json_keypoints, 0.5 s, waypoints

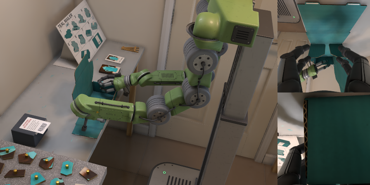R 560 -87 56, 92 6 -39, -6 100 1, 5, tips 18 -19 146, 18 1 143, -18 -3 137, -18 -15 146. L 507 160 66, 8 -65 -76, 100 7 4, 76, tips 18 46 147, 18 -46 147, -18 -46 147, -18 46 147. Base. Camera 62 1290 1135, 16 -78 -61, -96 -26 7
{"right": {"points": [449.6, -93.5, 102.6, 560.8, -98.9, 56.2, 559.4, -74.2, 56.5], "thumb": [18.5, -19.3, 146.5], "index": [18.4, 1.5, 143.4], "middle": [-18.4, -3.1, 137.2], "ring": [-18.4, -14.9, 146.0]}, "left": {"points": [497.7, 238.3, 156.3, 554.8, 163.7, 67.6, 459.3, 157.0, 63.5], "thumb": [18.4, 46.2, 146.5], "index": [18.4, -45.6, 147.1], "middle": [-18.4, -45.6, 146.6], "ring": [-18.4, 45.8, 146.7]}, "base": [0.0, 0.0, 0.000]}

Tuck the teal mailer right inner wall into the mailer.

{"right": {"points": [446.5, -94.4, 78.7, 555.0, -99.0, 26.6, 554.1, -79.0, 26.8], "thumb": [18.5, -7.2, 142.0], "index": [18.4, -6.9, 139.2], "middle": [-18.4, -2.3, 140.3], "ring": [-18.4, -0.1, 140.2]}, "left": {"points": [509.2, 241.9, 111.6, 571.6, 158.4, 29.3, 457.8, 152.1, 28.3], "thumb": [18.4, 54.3, 146.6], "index": [18.4, -54.9, 147.2], "middle": [-18.4, -54.8, 146.8], "ring": [-18.4, 55.1, 146.8]}, "base": [-0.1, -0.1, 0.000]}
